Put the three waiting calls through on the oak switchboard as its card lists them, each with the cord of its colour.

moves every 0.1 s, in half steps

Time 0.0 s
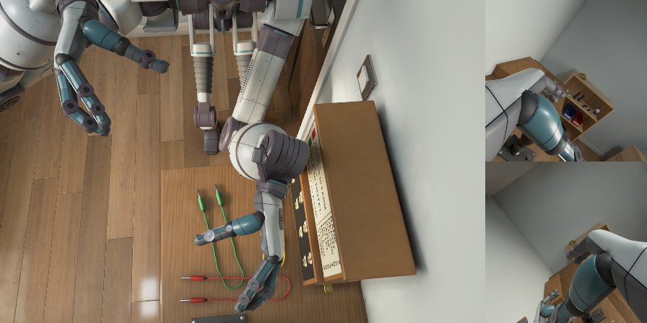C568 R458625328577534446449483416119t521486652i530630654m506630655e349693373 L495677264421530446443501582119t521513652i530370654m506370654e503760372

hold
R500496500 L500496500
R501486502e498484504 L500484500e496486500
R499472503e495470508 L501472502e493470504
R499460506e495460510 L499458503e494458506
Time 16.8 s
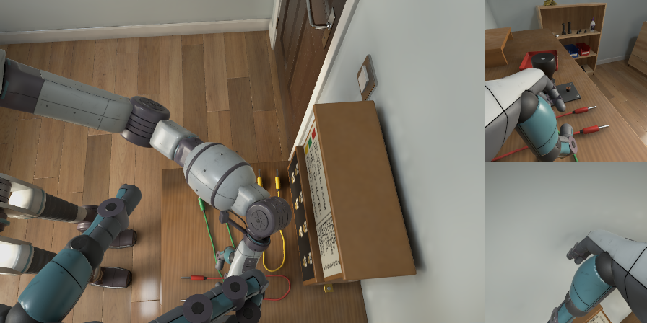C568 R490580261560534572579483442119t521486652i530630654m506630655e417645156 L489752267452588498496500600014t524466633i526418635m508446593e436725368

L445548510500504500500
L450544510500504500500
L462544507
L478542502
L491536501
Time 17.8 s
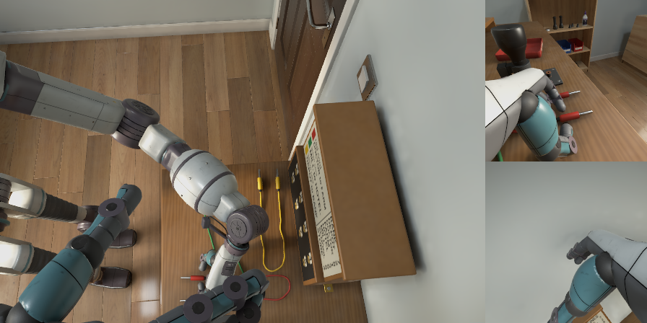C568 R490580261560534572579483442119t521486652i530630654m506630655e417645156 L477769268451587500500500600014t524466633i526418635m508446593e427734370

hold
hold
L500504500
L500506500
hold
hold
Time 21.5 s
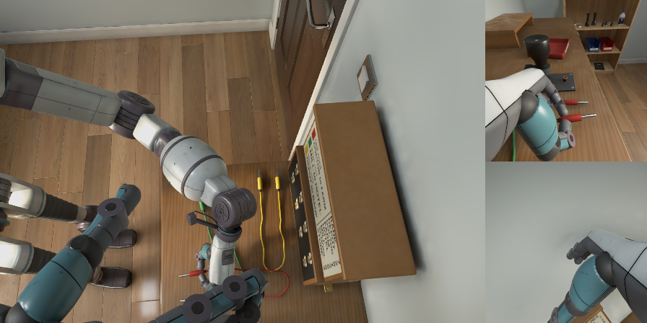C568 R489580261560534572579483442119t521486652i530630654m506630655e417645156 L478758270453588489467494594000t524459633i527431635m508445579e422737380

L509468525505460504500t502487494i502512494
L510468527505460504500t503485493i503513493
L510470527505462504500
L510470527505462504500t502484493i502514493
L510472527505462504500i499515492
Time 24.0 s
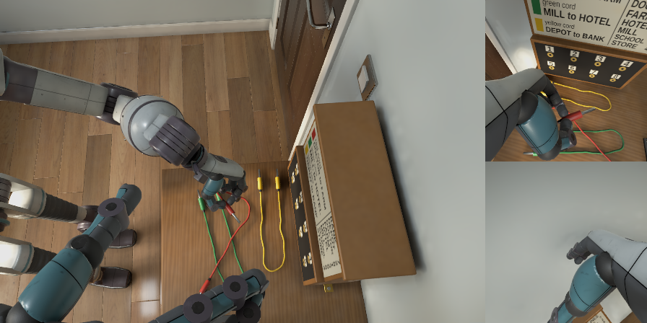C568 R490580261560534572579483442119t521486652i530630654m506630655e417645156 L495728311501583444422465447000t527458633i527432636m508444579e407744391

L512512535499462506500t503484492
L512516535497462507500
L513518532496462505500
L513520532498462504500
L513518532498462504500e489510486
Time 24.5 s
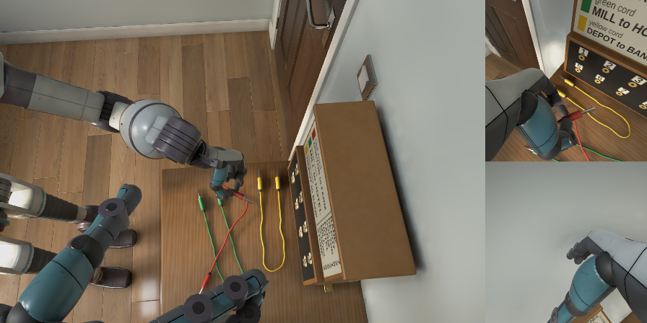C568 R490580261560534572579483442119t521486652i530630654m506630655e417645156 L499732320518581444447460425000t527458633i527432636m508444579e403747386

L513518532496462505500e491508485
L514518531495460503500e492510479
L516520530495460503500
L520518528497462502500
L520512525497464502500e510492505
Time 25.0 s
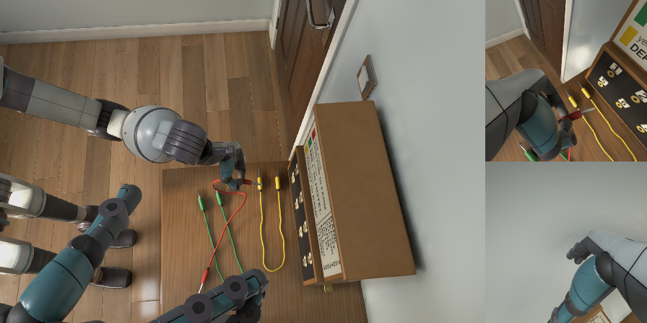C568 R489580261560534572579483442119t521486652i530630654m506630655e417645156 L504736329535579449478454414000t527458633i527432636m508444579e401750381

L512510516498476501500e513486525
Le509492518
Lt502486493i502512493
Lt502490495i502508495m500500499
Lt500493497i501506497
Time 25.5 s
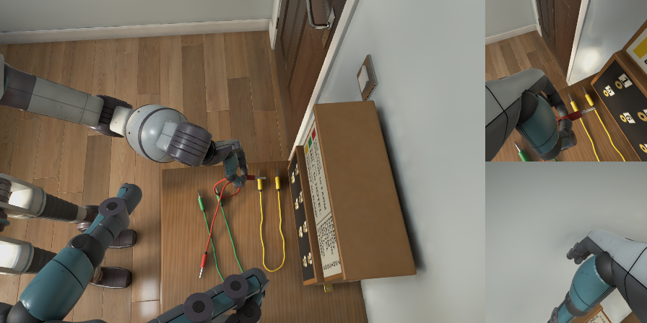C568 R490580261560534572579483442119t521486652i530630654m506630655e417645156 L506738331540578452488453413000t527458633i527431636m508444579e403748384

hold
hold
L511504507498486501500i501507496e521478534
L524508513494470501500e539458560
L530506514494468501500t501492497m500500501e543454555
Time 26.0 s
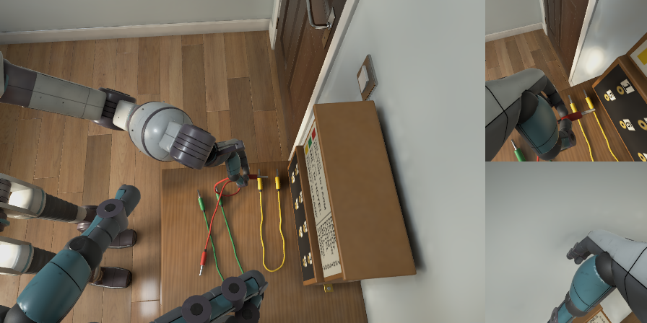C568 R489580261560534572579483442119t521486652i530630654m506630655e417645156 L508738332545578456497452412000t526458633i527431636m509444578e407744390

L522506510496476500500t501491496i502509495e535462537
L512500504498486501500t501489495i502511494e521478520
Lt501490495i502510494e509492506
Lt501493497i501507496m500500499
hold
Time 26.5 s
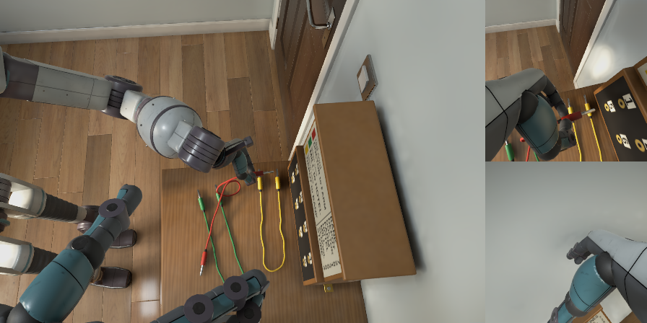C568 R490580261560534572579483442119t521486652i530630654m506630655e417645156 L511739334550577460508450414000t526458633i527431636m508444579e412739395

hold
hold
L512502500499502503500
L522504501499504506500
L530504503500506507500
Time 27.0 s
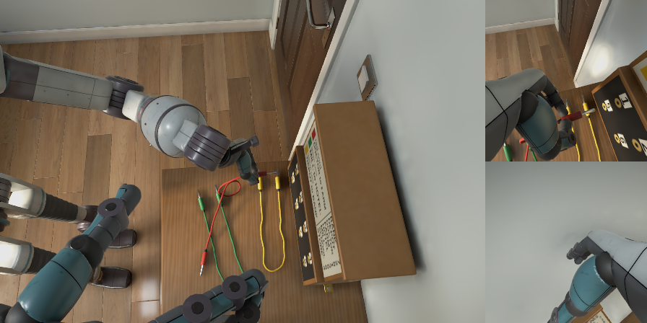C568 R489580261560534572579483442119t521486652i530630654m506630655e417645156 L514739334547578458507450414000t526458633i527431636m509444578e413738394

L533506503500506507500
L534504505498506508500
L534502505498506508500e525482499
L531502504499504506500e525482499
L528502504502502503500
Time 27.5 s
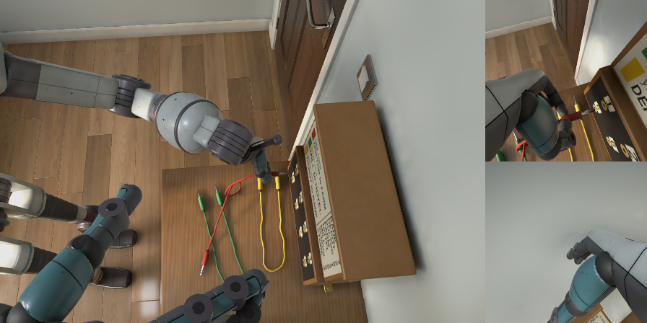C568 R490580261560534572579483442119t521486652i530630654m506630655e417645156 L523741335539581456507450414000t526458633i527431636m509444578e420734393

L517502501t500493497m500500501
hold
L500500500499500498500
hold
hold
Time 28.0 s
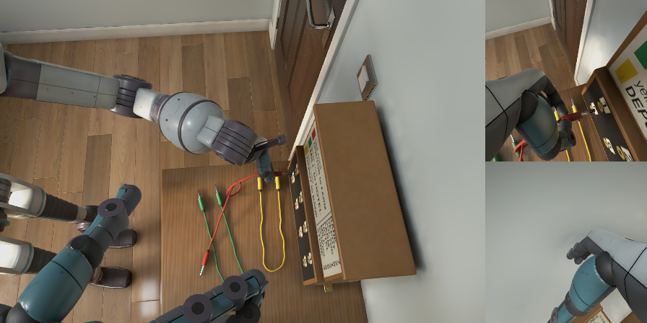C568 R489580261560534572579483442119t521486652i530630654m506630655e417645156 L524741335539581456507450414000t526458633i527431636m508444579e421733393

L500500500499500503500
L502500499499500506500
L502500499500500507500
L500500500500500507500e511486503
L500500500500500507500e515478517
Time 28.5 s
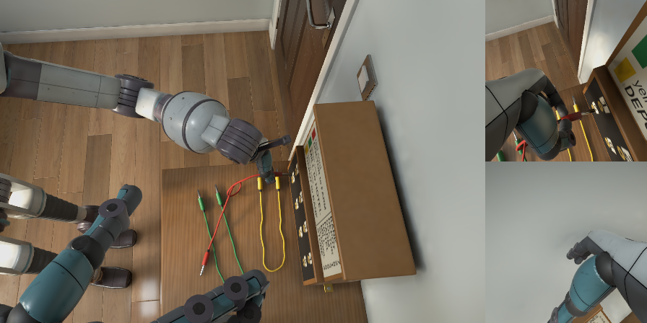C568 R490580261560534572579483442119t521486652i530630654m506630655e417645156 L524741335535582455509450414000t526458633i527431636m508444579e423732392

L500498500500500507500i502508495e520470525
L502500499499500510500e528460534
L503498501499500514500e535444542
L504498502498500520500t501491496i502509495e540434539
L504498502498500523500t501489495i501511494e540432531
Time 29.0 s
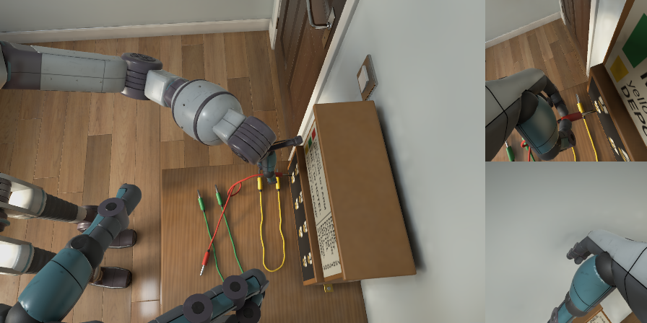C568 R490580261560534572579483442119t521486652i530630654m506630655e417645156 L525741335524586455516451414000t526458633i528431636m508444579e431719401

L508498505498500520500t501488495i501512493e535448518
L512498504498500513500t501486494i502513492e525466506
L517500504t502487494i503512493e518476503
L518496503t501492496i502509495m500500499e514478503
L510500501t501494497i501507496e508486502
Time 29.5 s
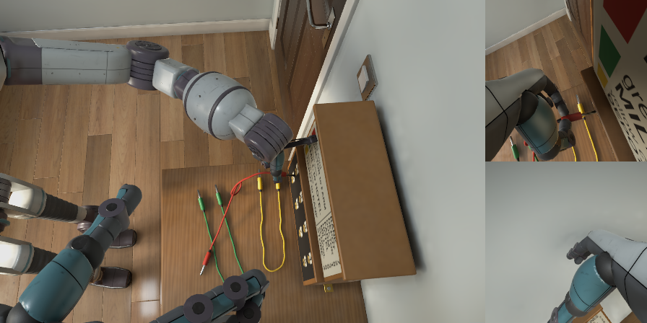C568 R489580261560534572579483442119t521486652i530630654m506630655e417645156 L528740336518587454520451415000t525458633i528431636m508444578e437710403

L506498501500500500500t501493497i500508496
Lt502491496i502509495
L502502499t501493497i501507496
L499502498t502491496i502509495m500500501
L485500498t502489495i501511494e496494517
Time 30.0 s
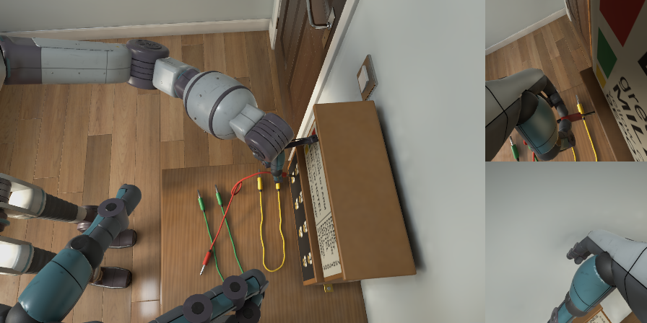C568 R490580261560534572579483442119t521486652i530630654m506630655e417645156 L527740335518587454520452415000t525458633i528431636m509444578e438709403

L468500498t502490496i502510495e494486532
L460500496t501492497i501507496e492480540
L458500497t502491496i502509495e493480537
L458498497t502489495i502510494e489490528
L458500497t502487494i503512493e485502521
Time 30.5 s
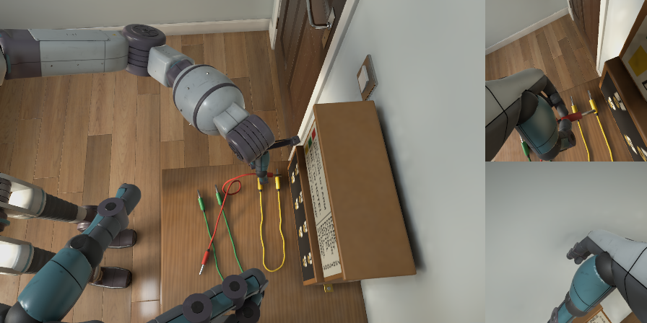C568 R489580261560534572579483442119t521486652i530630654m506630655e417645156 L517740335518587455520452415000t526458633i527432636m508444579e435705412

L460500496t501488495i502511494e489494523
L463500497t501490496i501510495m500500499e493482528
L477498498t501492497i499508496e498484520
L491500501t502491496i501509495
Lt502492496i502508495
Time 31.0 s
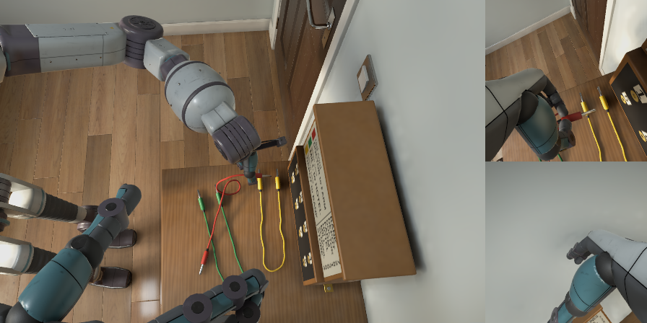C568 R489580261560534572579483442119t521486652i530630654m506630655e417645156 L510741334518587455520452415000t525458633i527431636m509444578e433703417

Lt501493497i501507496
Lt501493497
Lm500500501
L497500499503500501500
L494498499509500499500
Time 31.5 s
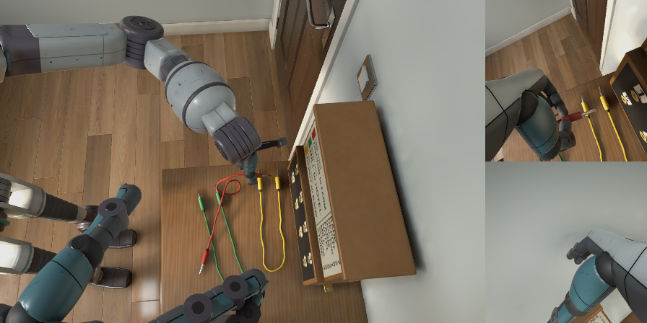C568 R489580261560534572579483442119t521486652i530630654m506630655e417645156 L510740334518588456520453414000t525458633i527431636m508444579e434703417

L492498498513500499500
L489498497518500498500e515486491
L489498497518498498500e520472495
L492498498515498498500e521464499
L496500500509500499500
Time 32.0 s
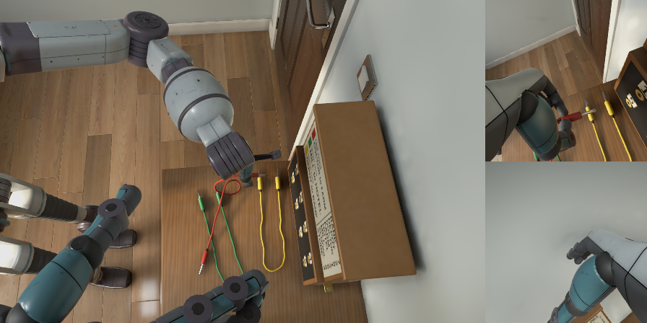C568 R489580261560534572579483442119t521486652i530630654m506630655e417645156 L508740334520593469520465408000t525458633i527431636m508444579e438698415

L496502500504500500500e507488503
L498500501
hold
L502498499
hold
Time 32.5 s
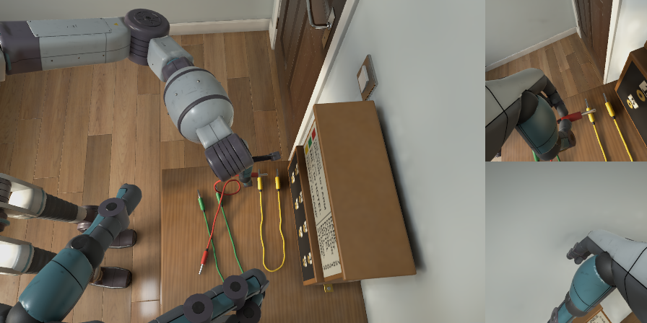C568 R490580261560534572579483442119t521486652i530630654m506630655e417645156 L508740334520593470520466408000t525458633i527431636m508444579e439696416

hold
L499500498
hold
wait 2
L510500501500500496500
L520500502500502493500
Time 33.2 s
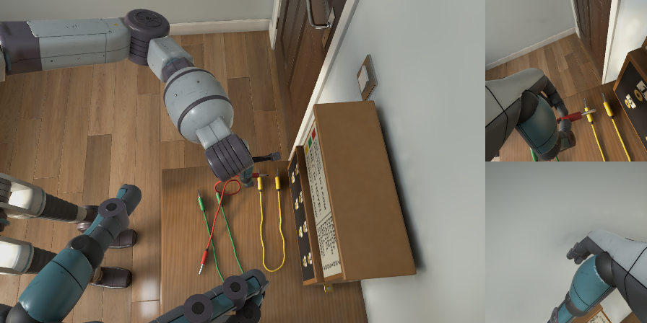C568 R489580261560534572579483442119t521486652i530630654m506630655e417645156 L509740334522593470519466408000t525458633i527431636m508444579e439696415

L525500503501502490500
L530500503502502487500
L532502502502502487500
L532500502502502487500
L532500502501502486500
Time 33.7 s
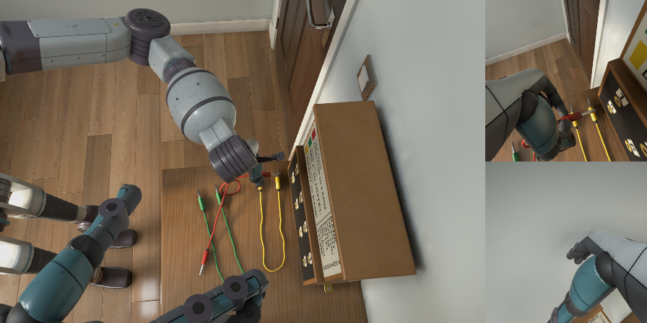C568 R490580261560534572579483442119t521486652i530630654m506630655e417645156 L517740335531590470513465407000t526458633i527431636m508444579e440695415

L531500504501502486500e500492504
L531502504501502490500e504490502
L530500503t501491496i501508496
L517502501499500498500t501493497i501507497
hold
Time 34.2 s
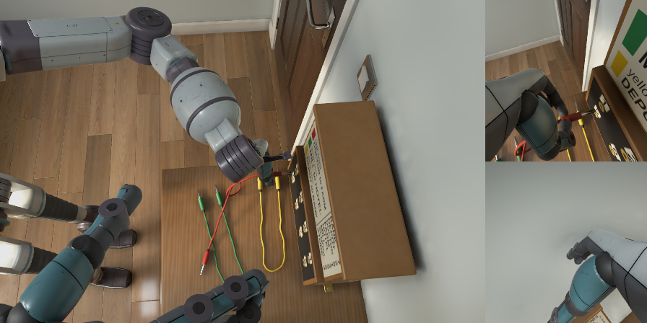C568 R490580261560534572579483442119t521486652i530630654m506630655e417645156 L524740335536588470510464407000t526458633i527431636m508444579e441694415

hold
L500500500
hold
L500500500501500502500
L500500500500500504500
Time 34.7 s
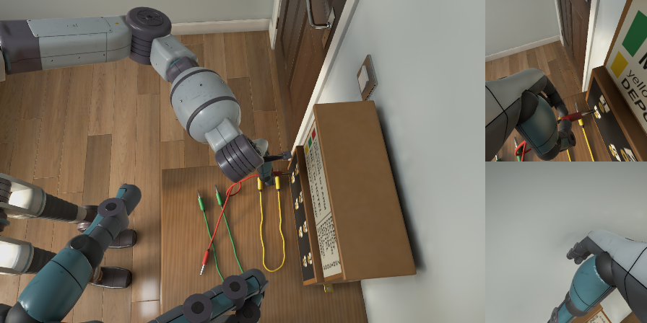C568 R489580261560534572579483442119t521486652i530630654m506630655e417645156 L524740336535589470511465407000t526458633i527431636m508444579e441694415

L502500499499500506500
L502500499500500507500
L501498502500498507500
L501498502499498510500
L503498501499498514500
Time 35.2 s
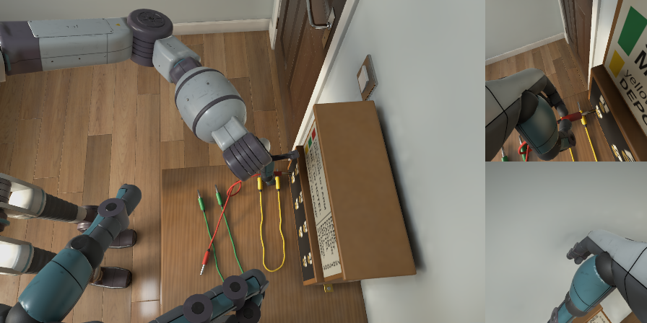C568 R489580261560534572579483442119t521486652i530630654m506630655e417645156 L524740336528591470514465407000t526458633i527431636m508444579e442694413

L504498500499498517500
L509500499499498514500
L514502501499498510500
L517500501
L517500501
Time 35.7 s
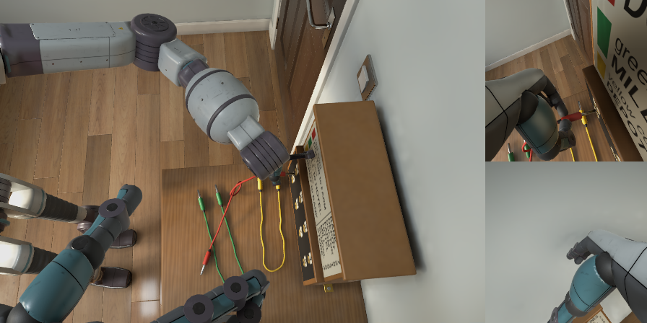C568 R490580261560534572579483442119t521486652i530630654m506630655e417645156 L527740336520593469519466408000t525458633i527431636m508444579e445692408

L510500501
hold
hold
Li502507496
L498500501
L486500499t501491496i502509495
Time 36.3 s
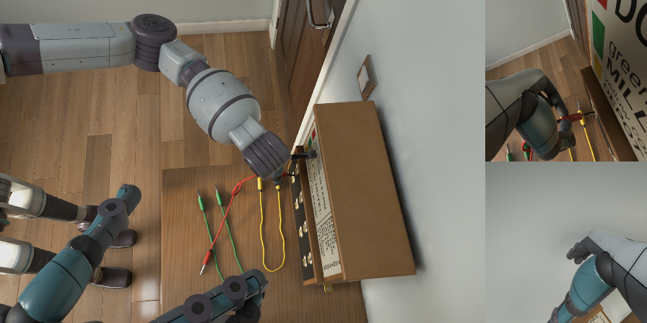C568 R489580261560534572579483442119t521486652i530630654m506630655e417645156 L528740336520593469519466408000t526458633i528431636m508444579e445692408

L470500497t501492497i501508495e491502515
L460500496t501493497e488504519
L457500496i501507496e487506517
L458502497
L461500498
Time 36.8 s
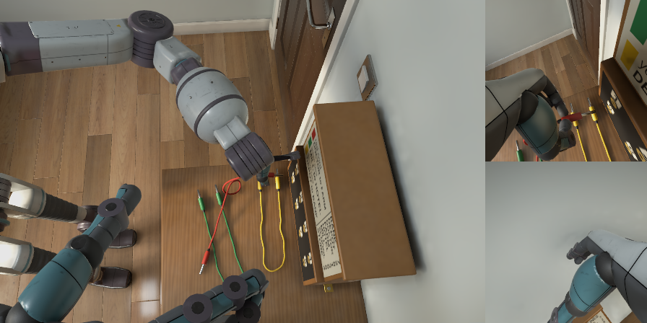C568 R489580261560534572579483442119t521486652i530630654m506630655e417645156 L518740335521593470519466408000t526458633i527431636m508444579e442694412

L460500496
L459500495
L462500495
L466500498
L478500499
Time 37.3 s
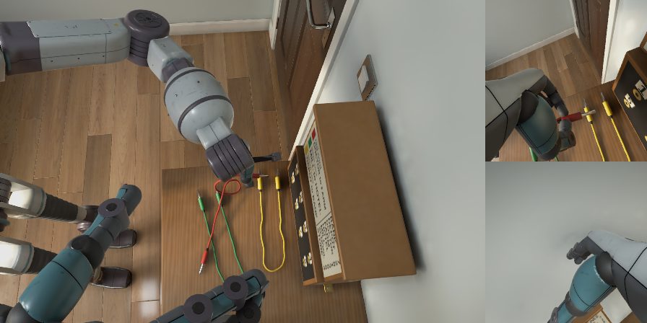C568 R489580261560534572579483442119t521486652i530630654m506630655e417645156 L508740334521593470519466408000t526458633i528431636m508444579e438697415

hold
L499500498
hold
L502500499
L508500502501500497500
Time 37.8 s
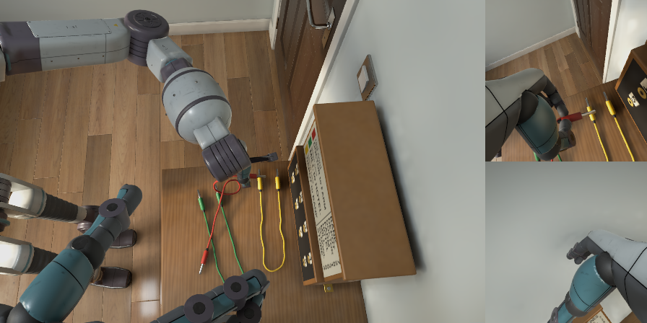C568 R490580261560534572579483442119t521486652i530630654m506630655e417645156 L507740334520593470519466408000t526458633i528431636m508444579e438697416

L515500502500500493500
L523502502501500486500e500492504
L530502503501500483500e501492506
L534500502502500480500e500496504
L534502502502498480500e499500503
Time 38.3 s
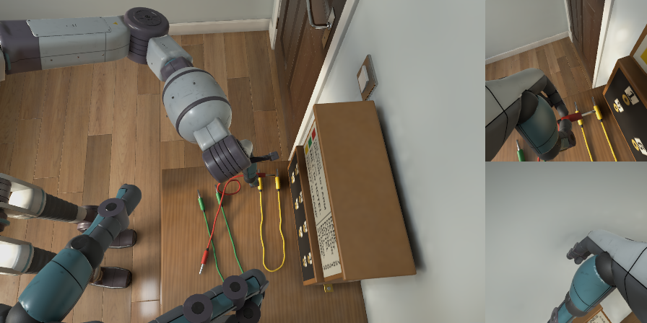C568 R490580261560534572579483442119t521486652i530630654m506630655e417645156 L514741335532590471515465408000t526458633i528431636m508444579e438696416

L534500502502498480500t501491496i502508495e499498503
L534500502500500481500t501493497i501507496
L533500503501500486500t501491496i501509495
L530500503501500490500t501492497i501508496
L520500502t501493497i502507496
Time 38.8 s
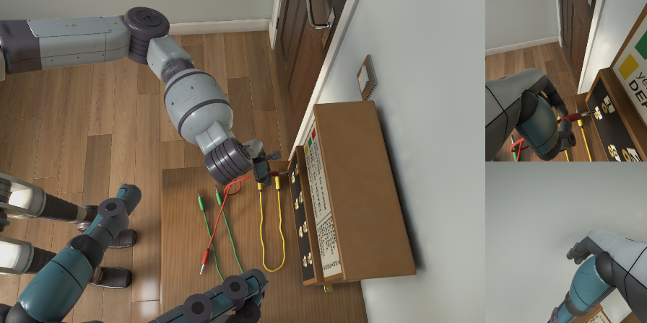C568 R489580261560534572579483442119t521486652i530630654m506630655e417645156 L523740335544585472510464407000t526458633i527431636m508444579e439696416

hold
Li501507496
L499500498
hold
L500500500501498497500
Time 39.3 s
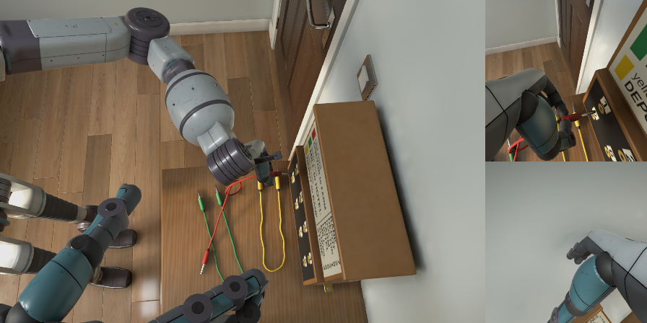C568 R489580261560534572579483442119t521486652i530630654m506630655e417645156 L524741335545585472510464407000t526458633i528431636m508444579e439696416

L503498501501496494500
L510500501500496496500
L515500502
L518500503
L517498501
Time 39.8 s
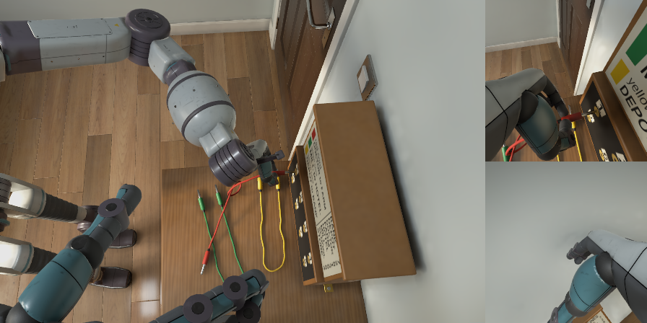C568 R489580261560534572579483442119t521486652i530630654m506630655e417645156 L527740336548584473511464408000t526458633i527431636m508444579e439696415

L513500502
hold
L500500500
hold
hold
hold
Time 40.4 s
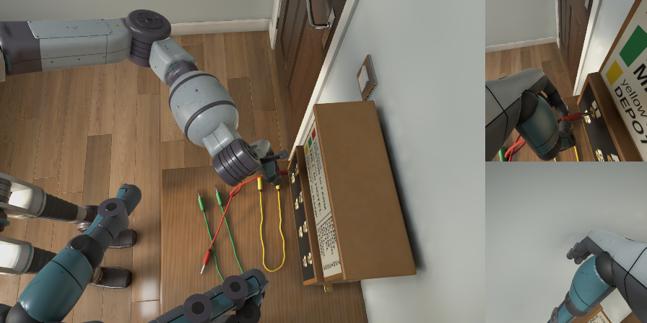C568 R489580261560534572579483442119t521486652i530630654m506630655e417645156 L529740336548584473511464408000t526458633i527431636m508444579e440696414

hold
L499500503
hold
hold
hold
hold
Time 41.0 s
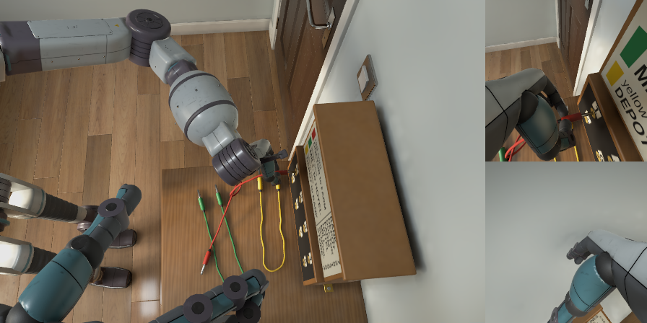C568 R489580261560534572579483442119t521486652i530630654m506630655e417645156 L529740336548584473511464407000t525458633i527431636m508444579e440696415

hold
hold
L507500500t501491496i501509495e505492497
L514500501
L515498502t501490496i502509495
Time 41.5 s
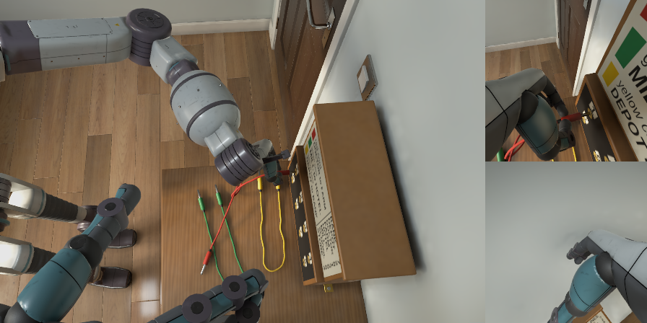C568 R489580261560534572579483442119t521486652i530630654m506630655e417645156 L530740336548584473511464407000t525458633i527431636m508444579e440695414

L514502503t502489495i502510494
L515500502t502487494i502512493
L513500502t503485493i503514492
Lt503483492i503516491
L507500500t504481491i504518489
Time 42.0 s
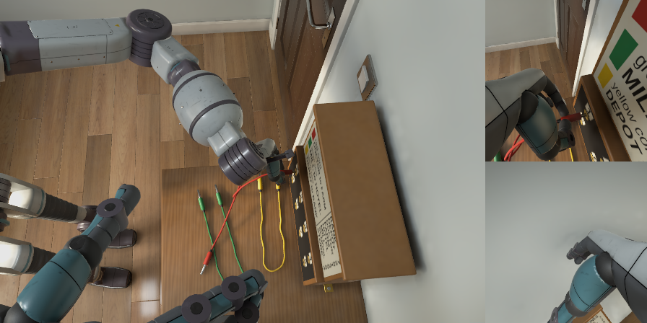C568 R489580261560534572579483442119t521486652i530630654m506630655e417645156 L532740337548584473511464407000t525458633i529431636m508444579e441694413

Lt503480489i503520487
Lt504480489
hold
hold
L513502502
L520502502
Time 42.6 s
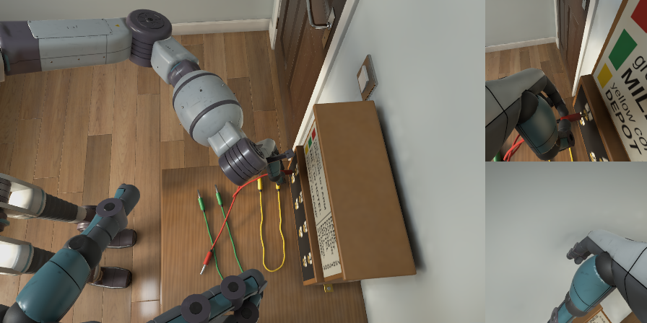C568 R489580261560534572579483442119t521486652i530630654m506630655e417645156 L533740336548584473511464407000t524457633i528431636m508444579e441695413

L523500502
L523502502
L520502502
L518500503
L520500502t503480490
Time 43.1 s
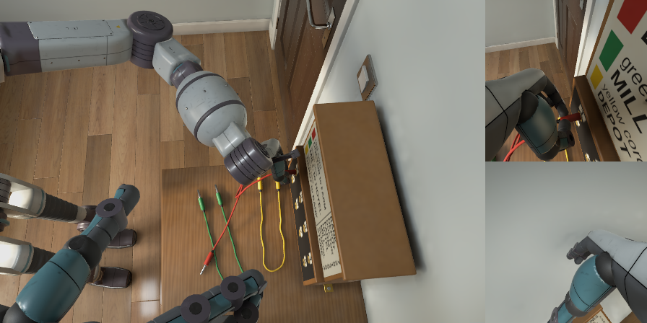C568 R489580261560534572579483442119t521486652i530630654m506630655e417645156 L535740337548584473511464407000t524457633i528431636m508444579e442694412

L524500504
L523502502
L518502503
L509502504
L504502502
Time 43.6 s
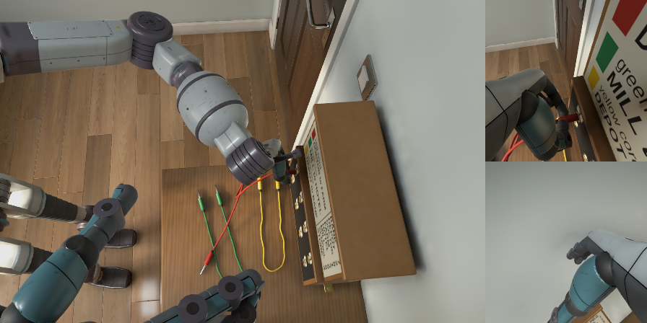C568 R489580261560534572579483442119t521486652i530630654m506630655e417645156 L536740337548584473511464408000t521457633i528431637m508444579e442694411

L503502501e502494503
hold
L504502502
hold
Lt505485493i503516490
